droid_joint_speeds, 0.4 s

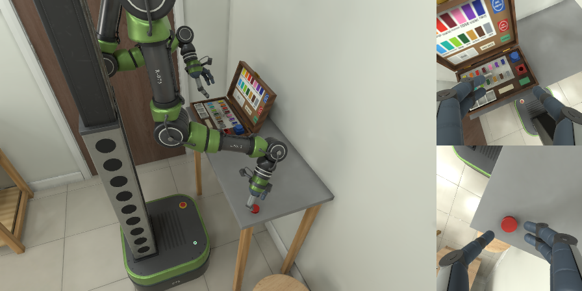R joints 17 -4 82 -29 -103 -51, 350 -352 857, 2 2 -100, 83 56 3, 49, tips 0 -34 145, 12 32 147, -12 32 147. L joints 8 -31 133 43 -100 50, 333 154 1059, 48 -13 -87, -47 -88 -12, 78, tips 0 48 145, 12 -47 147, -12 -47 146. Torso joints 825. Base. Camera -5 -854 1700, 27 68 -68, 94 -35 2

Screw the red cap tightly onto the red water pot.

[0.00, 0.08, -0.31, 0.02, 0.20, 0.11, 0.63, 0.000, 0.005, 0.000, 0.000, -0.005, 0.000, 0.000, -0.007, 0.000, 0.00, 0.00, 0.00, 0.00, 0.00, 0.00, 0.38, 0.000, 0.000, 0.000, 0.000, 0.000, 0.000, 0.000, 0.000, 0.000, 0.000, 0.000, 0.000, 0.000]
